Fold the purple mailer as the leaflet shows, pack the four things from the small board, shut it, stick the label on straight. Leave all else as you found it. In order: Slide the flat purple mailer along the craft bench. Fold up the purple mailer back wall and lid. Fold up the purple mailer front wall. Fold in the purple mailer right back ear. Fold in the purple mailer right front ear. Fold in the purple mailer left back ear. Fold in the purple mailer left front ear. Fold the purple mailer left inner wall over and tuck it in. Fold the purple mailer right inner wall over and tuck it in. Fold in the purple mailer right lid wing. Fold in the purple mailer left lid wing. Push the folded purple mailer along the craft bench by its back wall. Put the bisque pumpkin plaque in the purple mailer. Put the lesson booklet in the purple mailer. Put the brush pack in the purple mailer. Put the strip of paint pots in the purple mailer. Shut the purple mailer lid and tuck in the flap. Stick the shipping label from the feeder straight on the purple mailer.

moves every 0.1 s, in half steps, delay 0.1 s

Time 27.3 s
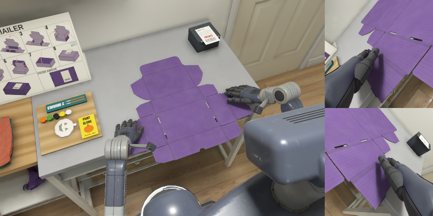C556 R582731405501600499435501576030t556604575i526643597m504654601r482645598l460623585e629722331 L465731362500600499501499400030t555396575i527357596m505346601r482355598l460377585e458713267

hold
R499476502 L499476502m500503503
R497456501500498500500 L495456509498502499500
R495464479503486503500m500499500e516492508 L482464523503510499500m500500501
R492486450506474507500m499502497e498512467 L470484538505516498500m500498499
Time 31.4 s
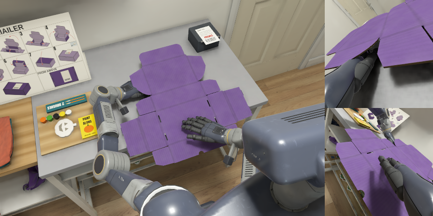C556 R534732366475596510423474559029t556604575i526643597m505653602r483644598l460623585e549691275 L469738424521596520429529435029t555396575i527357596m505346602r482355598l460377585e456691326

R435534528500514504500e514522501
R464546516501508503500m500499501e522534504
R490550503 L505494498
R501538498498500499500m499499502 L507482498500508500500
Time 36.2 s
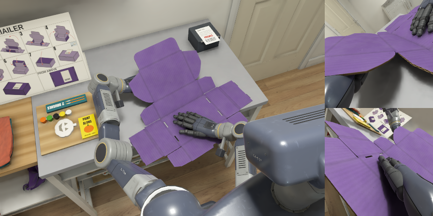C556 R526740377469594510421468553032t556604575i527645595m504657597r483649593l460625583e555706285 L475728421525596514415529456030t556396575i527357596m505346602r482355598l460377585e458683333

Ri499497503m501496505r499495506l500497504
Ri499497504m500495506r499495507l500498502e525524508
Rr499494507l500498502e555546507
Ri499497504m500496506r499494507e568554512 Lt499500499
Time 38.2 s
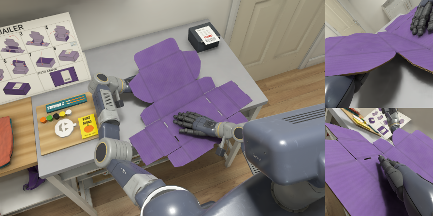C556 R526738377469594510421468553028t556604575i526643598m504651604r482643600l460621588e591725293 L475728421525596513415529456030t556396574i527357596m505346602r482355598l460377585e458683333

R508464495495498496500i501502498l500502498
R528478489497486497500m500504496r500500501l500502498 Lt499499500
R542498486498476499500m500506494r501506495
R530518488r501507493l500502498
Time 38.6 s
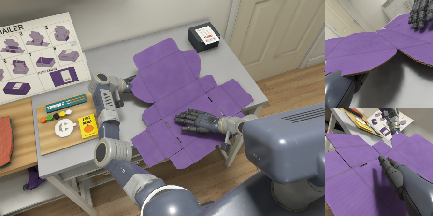C556 R530732376471595506417472548028t556604575i527645595m504649606r481638605l460623586e596728302 L475728421525596514415529456030t557396574i527357596m505346602r482355598l460377585e458683332

R512534492500494500500r501506494 Lt497499500
R502544494500498500500i500499500m500501499 Lt496499500
R501544498 Lt498499500
R501530498i500499501 Lt502501500
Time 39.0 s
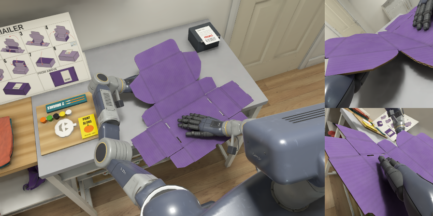C556 R532739375469595505415470543031t556604575i527644596m505656599r482647594l460624584e591726295 L475728421525596514415529456028t553395574i527357596m505346602r482355598l460377585e458683332

hold
Rr499495506
R501514498i499497504m499495506r499494507
Rm499494507r499494508l499498502 L501498496502496501500
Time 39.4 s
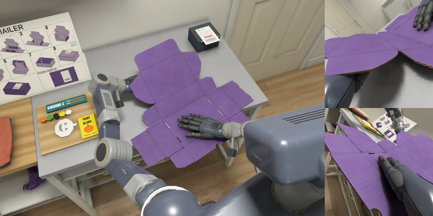C556 R532740375467594507416467543032t556604575i527646594m505657597r483649592l460626582e589725292 L475728421526596514415529456029t556396574i527357596m505346602r482355598l460377585e459683333

R501516498m499494507 L501498486502486501500
R501518496m499494508r499493508l499498502 L504498474499474502500
R501518496m499493508r499494507l500496504 L506496468500470500500
Rm499492509 L508496469501470498500
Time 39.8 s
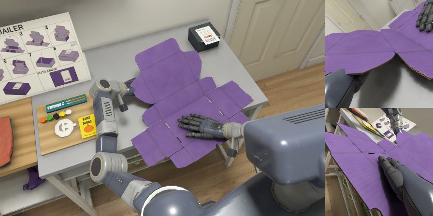C556 R532740375466594507416467543032t556604575i527645595m505657598r483648593l460625583e589724292 L475728418523596516420528447030t556396574i527357596m505346602r482355598l460377585e454690324

Ri499497503m499491510r499493508l500496505 L510496469500470500500t499499500
Ri499497503m499491510r499492509l500496504 L513494473502474501500
Ri499496504m499491510r500491509 L517494479502492501500
Rm499490511r500491510l501496504 L518494488500512500500
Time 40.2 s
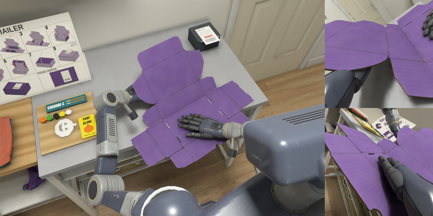C556 R532740375466594508416466542031t556604575i526644596m504656599r482647595l460623584e589724292 L477727411519596522434529430029t554396574i527357596m505346602r482355598l460377585e452700310

Rr500490510l501496504 L519494490500520500500t501500500
Ri500497504m500490511l501496504 L521494489500522500500e496488511
Ri500497504m500489511r500490510l501496505 L529496481500518500500e497494503
Rl501496504 L534498473501514503500t506502499
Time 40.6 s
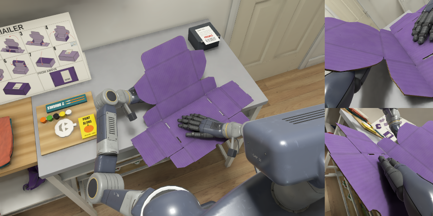C556 R532740375466594508416466542030t556604575i527643597m504655600r482646596l460622585e589725292 L481726409522596518426529440028t551395575i527357596m505346602r482355598l460377585e452699311

Rr500490510l501496504 L538500468501508503500t504501499
Ri500498502m499489511r500490510 L537502465t506502499
Rl501496504 L536506463500502500500t508502499
Rr500489511l501497504 L535510460t508503500
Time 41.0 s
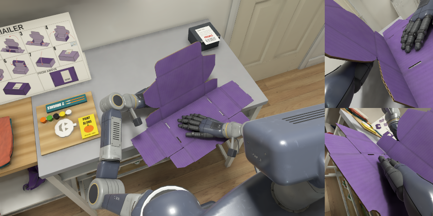C556 R532740375466594508416466542029t556604575i527643598m504654601r482645596l460622586e589724292 L488726402523596518423529443027t550394574i527357596m505346602r482355598l460377585e452702308

L533516459
Rl501496505 L530520460501502503500t509504501
Rm500489512r500489511l501498503 L526522467507504505500t508503501e509524465
Ri499498501r500489512 L521524474512506509500
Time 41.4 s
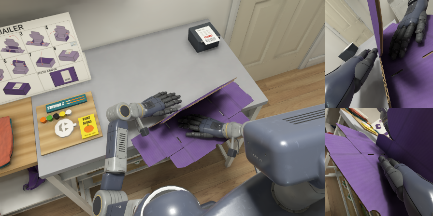C556 R532740375466594508416466542029t556604575i527643598m504654601r482645596l460622586e589724292 L495729394523596518423529444028t553395574i527357596m505346602r482355598l460377585e455708301

Rr500488512 L515522484519510516500t508504501
Ri499499501m499488512r500488512 L512520492524512520500
Ri500497503l500497503 L512520496522512521500t512506502
L513522499518512520500
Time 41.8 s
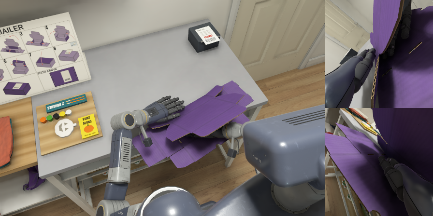C556 R532740375466594509416465542029t556604575i526642597m504654602r482645597l460622586e589724292 L496731392517594531418531452025t546392571i527357596m505346602r482355598l460377585e457712294

Ri500498502 L513526499515512521500t517508504
Ri500498502m500490510l501499501 L513526499514510520500t520509505
L513526499510506519500t523511507
Ri500499502 L511524498504504517500t525512507i500501501
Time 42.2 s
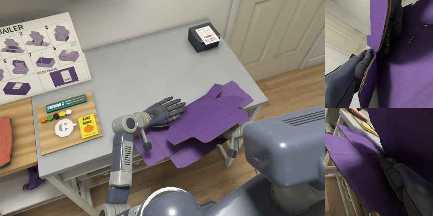C556 R532740375465593509416465543028t556604575i526642598m504654602r482645597l460622586e589724292 L496732393514591540414531459023t542390569i527357596m505346602r482355598l460377585e459714292

Rm499490510l501499501 Lt525513508
Lt528515508i500501501
Ri500501500l500499501 Lt529517508i500501501
Lt530518509
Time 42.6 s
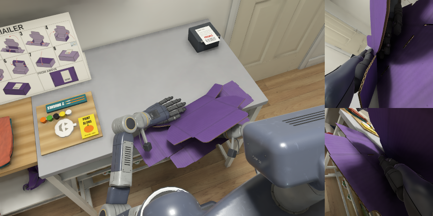C556 R532740375465593508416465543029t556604575i526642598m504654602r482645597l460622586e589725292 L496732393514590540414531460023t542390569i527358597m505346602r482355598l460377585e459714292

Rl500499500 L511526498t533520508i500501501
Ri500498502m500489510r501488512 Lt535521506
Rl501500501 Lt535523507
Rr501487512l500501500 Lt536524507
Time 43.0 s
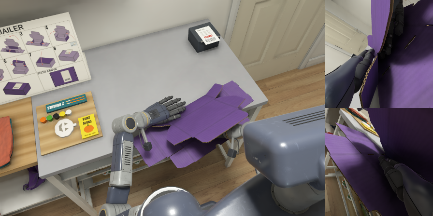C556 R532740375465593508416465542029t556604575i527643598m504654601r482646597l460622585e589725292 L496731393514590540414532459023t544391571i527359598m505346602r482355598l460377585e459714292

Ri500500499l500499501 Lt536525507
Ri500501499m499488511 Lt536526507i500499499
Ri500500499m499488512 Lt536526507
Rm499487512 Lt536526508
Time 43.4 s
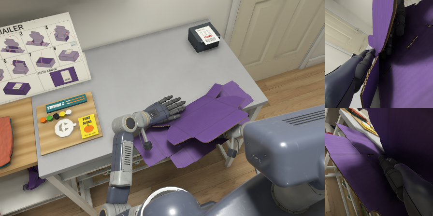C556 R532740375466594508416465543029t556604575i527644596m505653601r483645597l461622586e589725292 L496731393515590540415532458024t546392572i527358598m505346602r482355598l460377585e459714292

Rr500487512l500500499 Lt535526508i500499500
Lt535527508i500499500
Rm499489512l500501498 Li500499500
Rr501487513l500501498
Rm500487512l500501498
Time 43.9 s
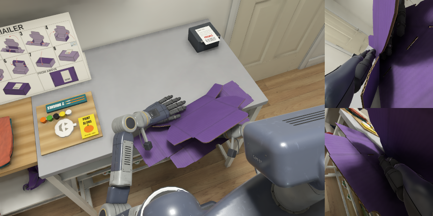C556 R532740375466594509416465542029t556604575i527643596m504653602r482645597l460622587e589725292 L497731393515590540415532458026t547393574i527357597m505346602r482355598l460377585e459714292

Rm500488512l500501498 Li500499498
Rl499501497
Rm499488512l499502496
Rl499502495 Lt534526507i500499498
